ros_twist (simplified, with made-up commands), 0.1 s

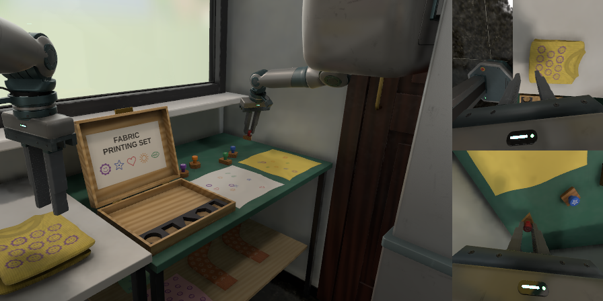R 760 -507 91, 32 -15 -94, 39 92 -1, 22. L 407 444 203, 0 -1 -100, 96 27 0, 40. Base. Camera -194 602 502, 66 -67 -33, -70 -71 3

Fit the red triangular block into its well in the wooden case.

right_twist: {linear: {x: -0.102, y: 0.188, z: 0.047}, angular: {x: 0.03, y: 0.00, z: 0.53}}
right_gripper: {position: 0.014}
left_twist: {linear: {x: 0.000, y: 0.000, z: 0.000}, angular: {x: 0.00, y: 0.00, z: 0.00}}
left_gripper: {position: 0.040}
cmd_vel: {linear: {x: 0.000, y: 0.000}, angular: {z: 0.00}}
